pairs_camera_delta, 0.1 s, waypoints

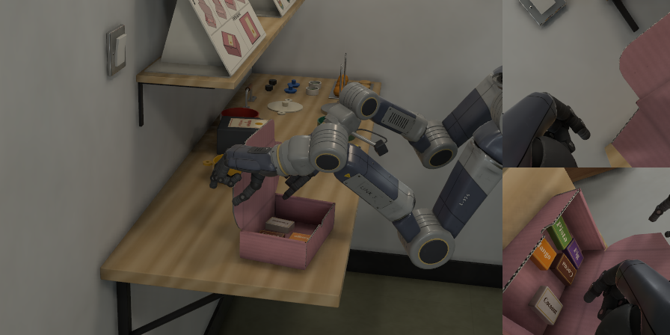R 93 45 1827, -48 66 58, -46 38 -80, 33, tips 15 14 125, 15 80 125, 6 44 74, -10 40 66, -21 40 59. L -48 45 1605, -48 73 48, 80 59 -10, 23, tips 15 -20 124, 15 -73 126, 7 -43 74, -10 -40 66, -21 -39 59. Base. Camera 799, 2 -93 -36

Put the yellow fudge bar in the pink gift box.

R: position x=+50 y=-34 z=+62 rotation rx=-6.3 ry=+18.0 rz=+6.6 grip=+1 thumb thumb_x=-1 thumb_y=+0 thumb_z=+0 index index_x=+0 index_y=+0 index_z=+0 middle middle_x=+1 middle_y=+0 middle_z=+0 ring ring_x=+0 ring_y=+0 ring_z=+0 little little_x=+0 little_y=-1 little_z=+1 | L: position x=+1 y=-1 z=+0 rotation rx=+0.0 ry=+0.4 rz=+0.1 grip=+1 thumb thumb_x=+0 thumb_y=+0 thumb_z=+0 index index_x=+0 index_y=+0 index_z=+0 middle middle_x=+0 middle_y=+0 middle_z=+0 ring ring_x=+0 ring_y=+0 ring_z=+1 little little_x=+0 little_y=+0 little_z=+0 | base forward=+0 left=+0 turn_left=+0.0
